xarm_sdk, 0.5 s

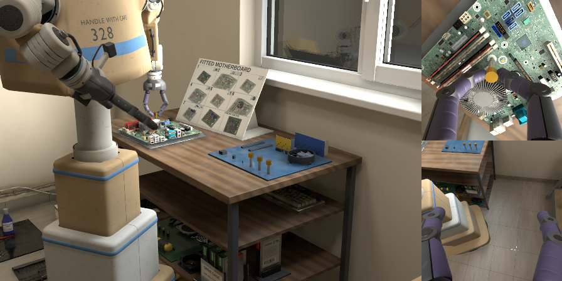R 323 -311 370, 19 74 -65, 93 -35 -12, 126, tips 0 -74 146, 0 74 147. L -192 678 81, 0 0 -100, 91 42 0, 11, tips 0 14 146, 0 -14 146. Base. Camera 920 -1224 651, -39 87 -30, 91 41 -1
right.set_servo_cartesian([322.8, -311.2, 369.7, -169.7, -48.7, 61.7])
right.set_gripper_position(850)
right.move_thumb(0.0, -74.4, 146.1)
right.move_index(0.0, 73.6, 146.7)
left.set_servo_cartesian([-191.7, 678.1, 80.7, -179.9, 0.1, 114.6])
left.set_gripper_position(77)
left.move_thumb(0.0, 14.1, 145.6)
left.move_index(0.0, -14.0, 146.1)
base.move(0.0, 0.0, 0.0)

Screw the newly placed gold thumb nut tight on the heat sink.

right.set_servo_cartesian([323.0, -311.5, 369.5, -169.7, -48.7, 61.7])
left.set_servo_cartesian([-191.5, 678.3, 80.8, -179.6, -0.1, 50.6])
left.set_gripper_position(0)
left.move_thumb(0.0, -1.0, 138.9)
left.move_index(0.0, 7.0, 136.5)
